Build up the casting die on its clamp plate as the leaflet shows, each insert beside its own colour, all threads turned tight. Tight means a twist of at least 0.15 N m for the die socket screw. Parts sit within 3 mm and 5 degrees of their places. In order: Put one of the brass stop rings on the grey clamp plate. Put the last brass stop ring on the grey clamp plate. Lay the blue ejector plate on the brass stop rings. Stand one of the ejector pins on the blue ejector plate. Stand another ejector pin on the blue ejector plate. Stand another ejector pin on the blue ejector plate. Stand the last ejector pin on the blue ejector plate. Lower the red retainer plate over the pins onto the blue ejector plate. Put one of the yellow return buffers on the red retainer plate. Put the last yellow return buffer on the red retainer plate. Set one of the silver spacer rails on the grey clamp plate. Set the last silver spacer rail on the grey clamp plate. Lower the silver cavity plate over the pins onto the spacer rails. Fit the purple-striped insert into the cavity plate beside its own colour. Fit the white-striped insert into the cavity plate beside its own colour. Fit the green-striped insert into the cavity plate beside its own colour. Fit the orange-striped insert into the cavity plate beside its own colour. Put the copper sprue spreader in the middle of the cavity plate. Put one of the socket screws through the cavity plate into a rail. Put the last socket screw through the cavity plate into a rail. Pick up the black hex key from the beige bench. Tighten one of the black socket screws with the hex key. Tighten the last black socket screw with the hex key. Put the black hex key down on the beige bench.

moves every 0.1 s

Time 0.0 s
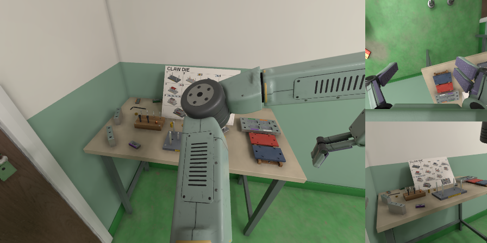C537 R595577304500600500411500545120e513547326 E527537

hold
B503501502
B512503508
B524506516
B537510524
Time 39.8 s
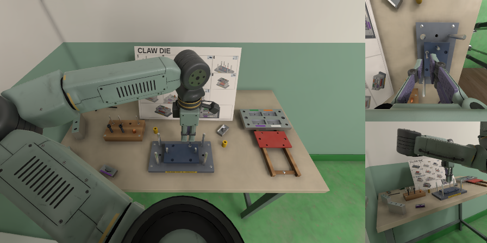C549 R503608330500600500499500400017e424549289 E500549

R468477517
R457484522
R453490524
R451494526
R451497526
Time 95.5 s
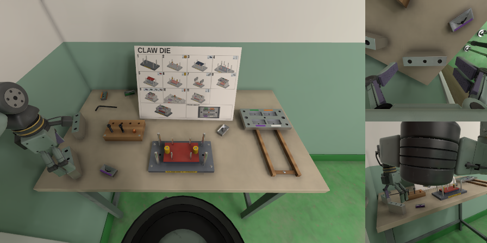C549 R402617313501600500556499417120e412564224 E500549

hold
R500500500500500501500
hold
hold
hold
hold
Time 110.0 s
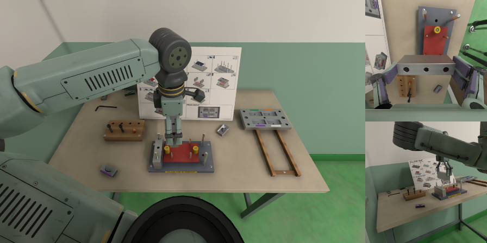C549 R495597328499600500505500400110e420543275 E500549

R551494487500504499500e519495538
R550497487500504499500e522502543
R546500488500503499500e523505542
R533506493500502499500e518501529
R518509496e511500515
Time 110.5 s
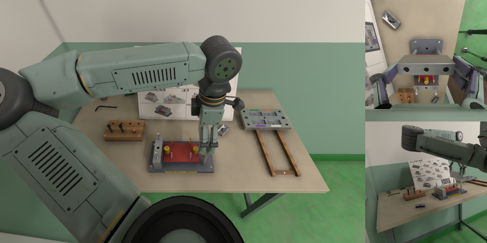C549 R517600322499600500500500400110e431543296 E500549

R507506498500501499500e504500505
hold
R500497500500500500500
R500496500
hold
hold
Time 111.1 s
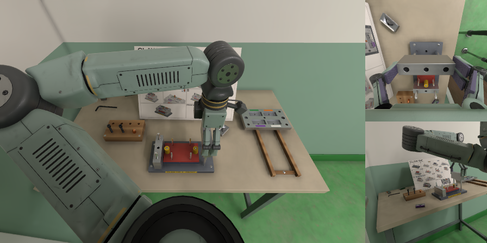C549 R518601322499600500499500400110e432543297 E500549

hold
R500499500
R500501499499500500500
R500504499
R500507500
R500513500
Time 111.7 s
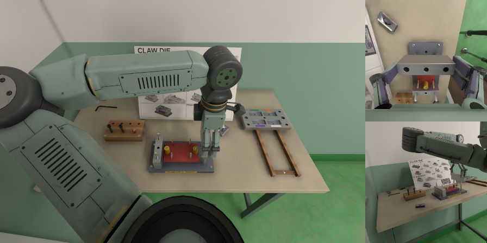C549 R518604322499600499499499400110e432545298 E500549

R500518500
R500520500
R500521500
R500521500
R500519500
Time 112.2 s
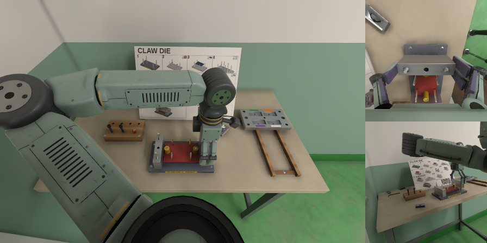C549 R518616322499600499499499400110e431550300 E500549

R500513500
R500507500
hold
R500498500
hold
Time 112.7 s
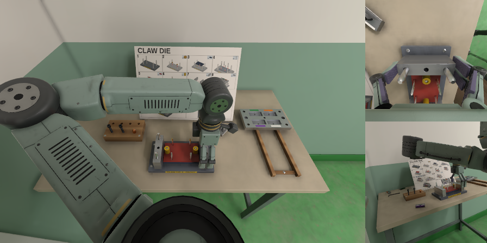C549 R518622322499600499499499400110e431552301 E500549

hold
R500500500500500499510
hold
R499500500500500500500
hold
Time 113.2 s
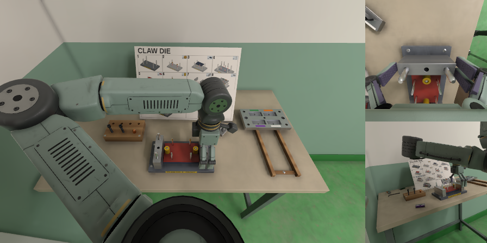C549 R518622322500600499499499400120e431552301 E500549

R500500499
hold
hold
hold
R500488500
R501475501
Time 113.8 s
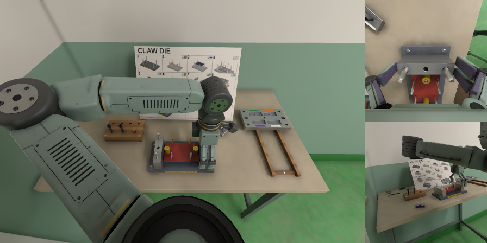C549 R518620322500600499499499400120e431551301 E500549

R505471504
R512475508
R526482516
R537490522
R543496526
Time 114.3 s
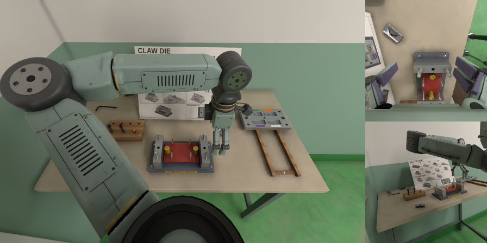C549 R529609329500600499499499400120e441545309 E500549

R543501527
R544504527
R544505527
R544506528
R544507527
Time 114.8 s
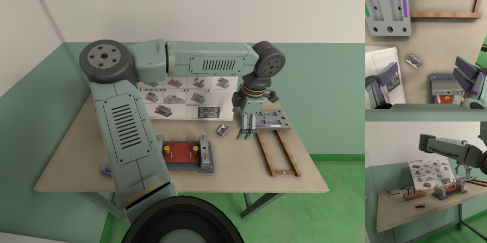C549 R553610343499600498499498400120e465545325 E500549

R544507527
R543507528
R543508527502500500500
R544510527
R541513526
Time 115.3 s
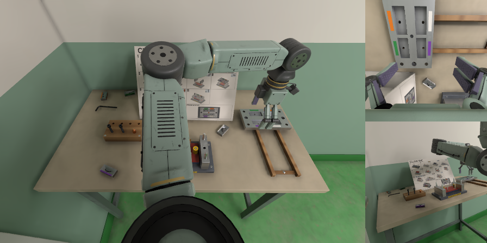C549 R577614358499600499499499400120e491550333 E500549

R536516524501500499500
R525519517
R514518509
R505512504
hold
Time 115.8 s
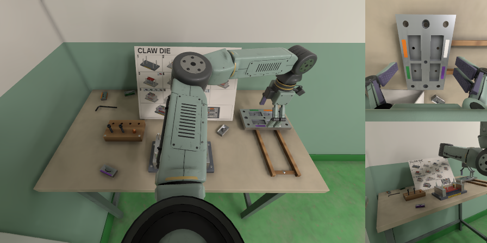C549 R589622365499600499499499400120e504557335 E500549

hold
hold
hold
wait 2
R500508500
R500516500
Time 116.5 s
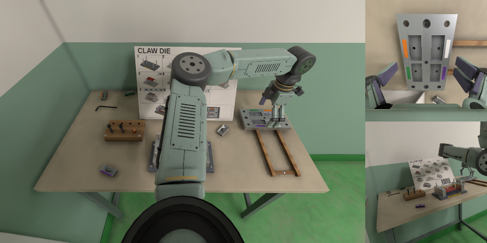C549 R589624365500600500499500400120e504557335 E500549

R501517500
R500514500
R500507500
hold
R500500500
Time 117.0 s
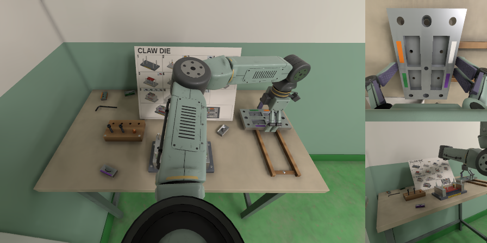C549 R589630365500600500499500400120e504560336 E500549

hold
R500500500500500500478
hold
hold
hold
hold
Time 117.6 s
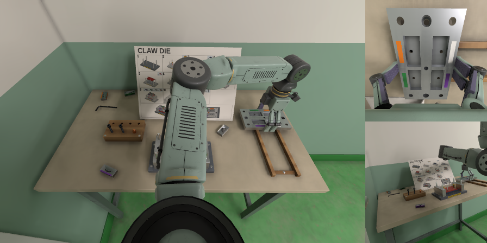C549 R589630365500600500499500400110e504560336 E500549

hold
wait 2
R500488500
R499475500
R497461498
R491449495501500499500
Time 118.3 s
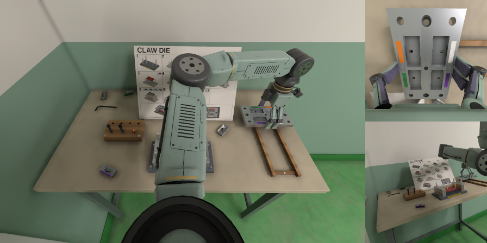C549 R588623365499600500499500400110e503556334 E500549

R477456488
R462467481
R453478478
R451481476
R451485475
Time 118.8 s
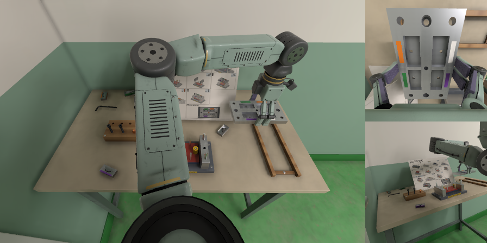C549 R571610357501600501499501400110e481546330 E500549

R450487475
R450488475e451505483
R450489476e451516483
R450489477e453509477
R449489476e454501470
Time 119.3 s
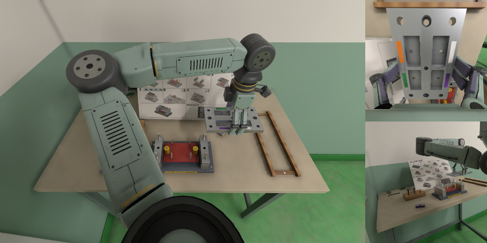C549 R541606342500600501499501400110e453549319 E500549

R451489475e456500466
R451490475e458502463
R450490475499500501500e458504459
R449491475e460499452
R450495476e463499448
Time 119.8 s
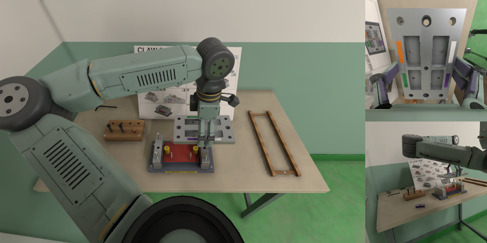C549 R513603329500600500499500400110e429550297 E500549

R456499479e469505452
R468505484e478511465
R482508491e488510481
R493504497e495505493
R498497499e498499497
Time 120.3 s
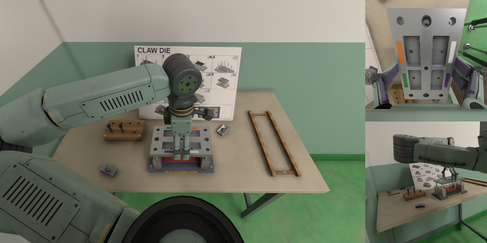C549 R499608322500600500499500400110e418555281 E500549

Re500498500
hold
hold
hold
hold
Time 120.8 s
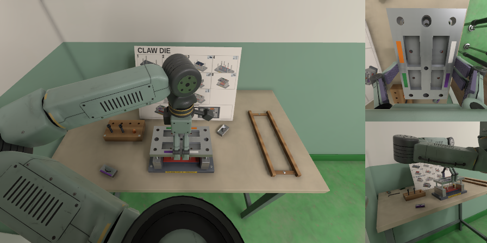C549 R499608322500600500499500400110e418555281 E500549

R500498499
R499501499
R499502499
R500503499
R500507499
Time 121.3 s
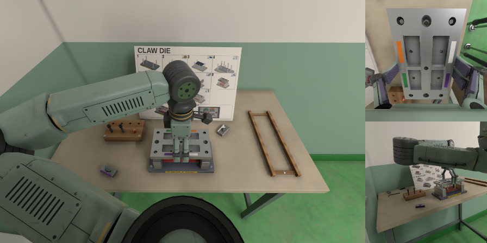C549 R498612322500600500499500400110e418557281 E500549

R500510500
R500507500
R500502499
R500497499
hold
hold
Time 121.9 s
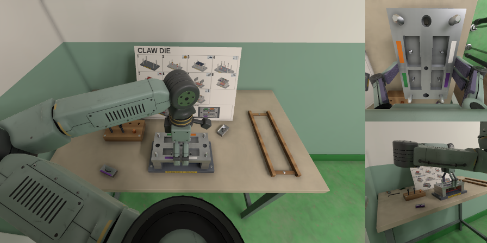C549 R498617322500600500499500400110e418560282 E500549

R500501500500500500510
hold
hold
hold
hold
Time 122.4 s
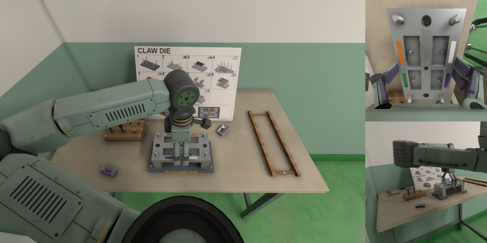C549 R498617322500600500499500400110e418560282 E500549

hold
hold
hold
hold
hold
R500491500
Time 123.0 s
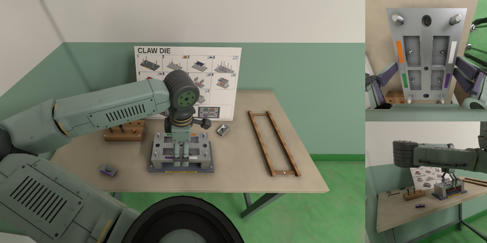C549 R498617322500600500499500400120e418560282 E500549

R500482500
R500480500
R500483500
R500490500
hold
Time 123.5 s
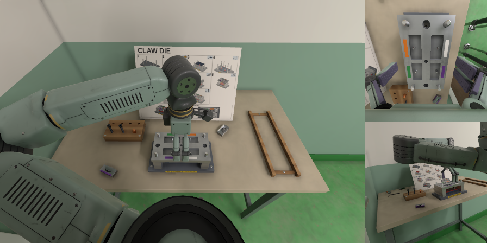C549 R498609322500600500499500400120e418556282 E500549

hold
hold
R493492498500501500460
R484484496500502500460
R471487493500505500460
R459494491500508500460e485509456
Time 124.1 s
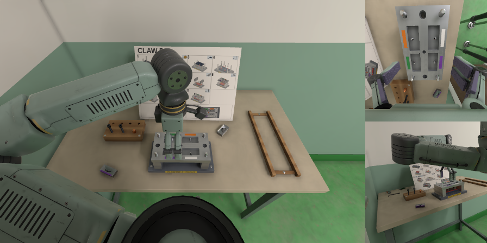C549 R491604320500600500495500400109e415557274 E500549

R453501489500508500460e486504444
R452505489500508500460e490503443
R452508489500509501460e495500444
R452510489500509501460e498505449
R452511489500508501465e500512455
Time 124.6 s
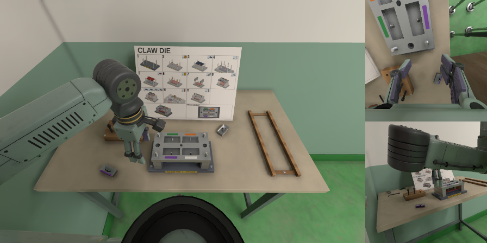C549 R468606315500600500480500402069e410560244 E500549

R451512489500508500500e504504454
R452513489500509500500e506503459
R453514489500509501500
R460518490500507501500
R467521492500506501500
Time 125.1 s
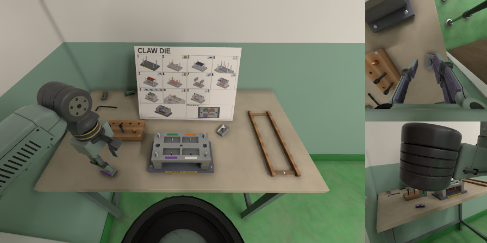C549 R440615309501600500464501407038e413566223 E500549

R480521496
R494518499
R500511501
hold
hold
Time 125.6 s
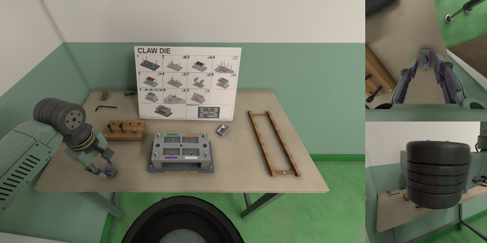C549 R435623308500600500461500408038e413571220 E500549

hold
R500500500
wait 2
R500506500499501500500
R500512501
R500513501
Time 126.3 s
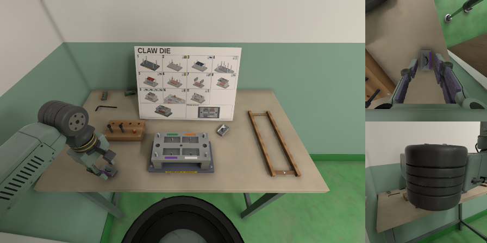C549 R434625308500600500460500408038e413572221 E500549

R501510500
R501505500
hold
hold
R500500500500500500480
hold
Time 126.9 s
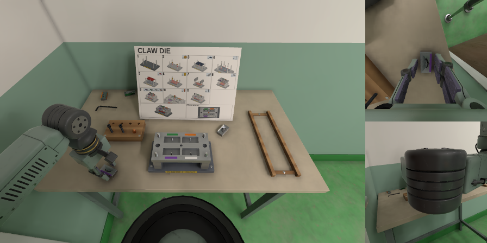C549 R435628308500600500461500408037e413573221 E500549

hold
hold
hold
hold
hold
R500500500500500500490
